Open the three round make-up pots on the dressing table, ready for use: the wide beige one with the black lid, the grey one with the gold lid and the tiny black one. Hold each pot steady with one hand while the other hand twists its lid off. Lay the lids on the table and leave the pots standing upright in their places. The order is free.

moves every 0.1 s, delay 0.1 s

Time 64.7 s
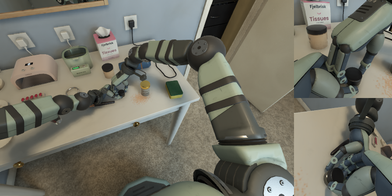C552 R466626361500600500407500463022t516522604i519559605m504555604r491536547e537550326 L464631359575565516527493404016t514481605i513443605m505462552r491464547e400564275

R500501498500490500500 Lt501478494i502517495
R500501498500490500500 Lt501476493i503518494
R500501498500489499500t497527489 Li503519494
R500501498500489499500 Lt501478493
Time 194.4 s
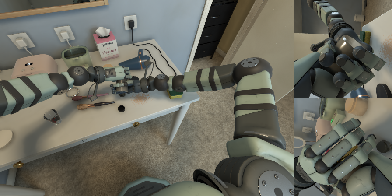C552 R464600345415470458450570551003t516529600i518550602m504541602r489546600e574565324 L474605363530573562407535503006t513471600i518445603m504461600r490453602e411547279

Lt500508502i499493501m499487503r500492500
Lt499515504i500486502m499480504r500488500
Lt499520503i500481501m500478503r500486500
Rt502522492 Lt499519502i500482500m501485502
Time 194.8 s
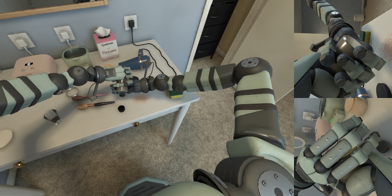C552 R464600345414470458450570551003t516529600i518550602m504541602r489546600e574565324 L474605363529573562406535503030t513482603i517434605m502445604r490443602e411547279

Lt500510501i500490500m501491501r500491500
Lt500499500i500502500
Lt500494500i500507500m500498500
Li500507500
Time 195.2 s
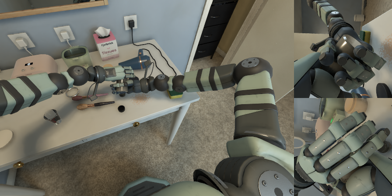C552 R464600345414470458450570551004t516529601i518550602m504541602r489546600e574565324 L474605363529573562407535503051t512492605i517425605m503433605r489432602e411547279

Li501505500m500499500
hold
Li500503500
hold
Rt503523491
hold
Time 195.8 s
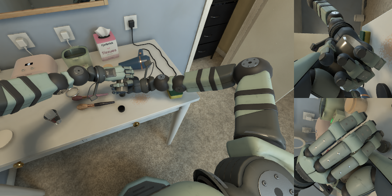C552 R464600345414470458450570551004t517529601i518550602m504541602r489546600e574565324 L474605363529573562407535503046t512490605i517431605m503432605r489432602e411547279

L499498499t500502500i500498500m500498500r500498500
L499493502t500503500i500497500m500496500r500496500
L498489504500501499500t500503500
R500498498500497503500 L500490504500505494500
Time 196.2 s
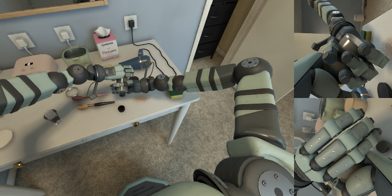C552 R464600345414470458450570551004t517529601i518550602m504541602r489546600e574565324 L474603364530573561407536503051t512492605i517429605m503429605r489429602e412547279

R501498498499494507500 L502493503500508489500
R501499498499493509500 L502495504501509487500
R500498498500493510500 L502495503502510487500
R501498498500493510500 L503495502502510487500
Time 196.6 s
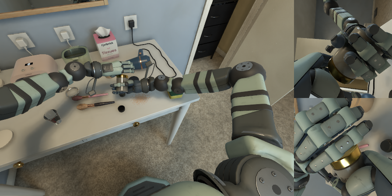C552 R465599344423459451438564545004t518529601i518550602m504541602r489546600e572570325 L475600366550565557415551515052t512493605i517428605m503428605r489428602e411559282

R501498498499494509500 L502495501501509487500
R501499498 L501497500
R500499498500499502500 L500499499500502497500
hold
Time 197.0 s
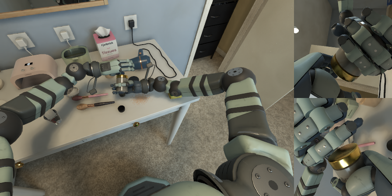C552 R465599344429453447430559541004t518529601i518550602m504541602r489546600e571575325 L476599366561559553423560522052t512493605i517428605m503428605r489428602e413569283

R500499498
hold
L500501497499503501500
L500502495497506503500
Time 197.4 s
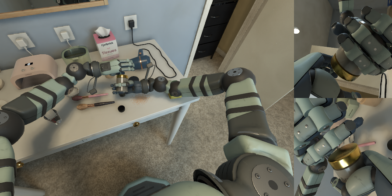C552 R465599344430452447430558541004t518529601i518550602m504541602r489546600e571575325 L476599366563559551424560523052t512493605i517428605m503428605r489428602e414571284

L500503494495510505500
L500504493494513506500
L501506491494513505500
L501505490494511505500
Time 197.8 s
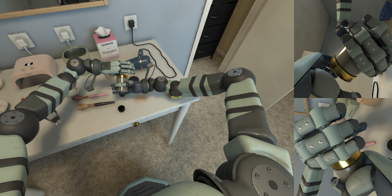C552 R465599344430452447430558541004t518529601i518550602m504541602r489546600e571575325 L477602363565567535424557531052t512493605i517428605m503428605r489428602e421576287

L500504490497507503500
L501504490499504501500
L501505492
L501504495
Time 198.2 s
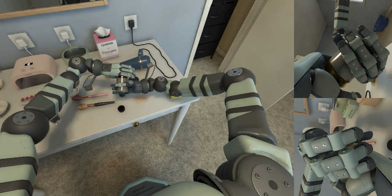C552 R465599344430452447430558541004t518529601i518550602m504541602r489546600e571575325 L477604360566570528425556535052t512493605i517428605m503428605r489428602e423577288

L502502497
L502501498
hold
hold
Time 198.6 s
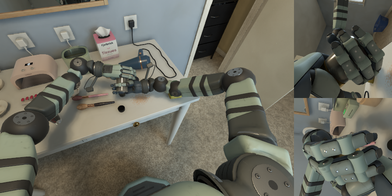C552 R465599344430452447430558541004t518529601i518550602m504541602r489546600e571575325 L478605360566570528425556535052t512493605i517428605m503428605r489428602e423577288

hold
hold
hold
L500499497
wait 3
L500498498504498499500
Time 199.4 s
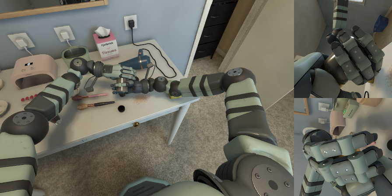C552 R465599344430452447430558541004t518529601i518550602m504541602r489546600e571575325 L478605360566570528425556535052t512493605i517428605m503428605r489428602e423577288

L500498499507496497500t500498500i500502500m500502500r500502500
L499498499t500495500i500505500m500505500r500505500
Li500505500
Lt500495500i500505500m500505500r500505500
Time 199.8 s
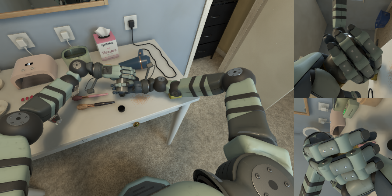C552 R465599344430452447430558541004t518529601i518550602m504541602r489546600e571575325 L478605361566566535425556536044t512489605i517432605m503432605r489432602e420576287

Lt500496500i500505500m500505500r500505500
Lt500496500i500505500m500505500r500505500
Lt500496500i500505500m500505500r500505500
Lt500496500i500499500m500505500r500505500
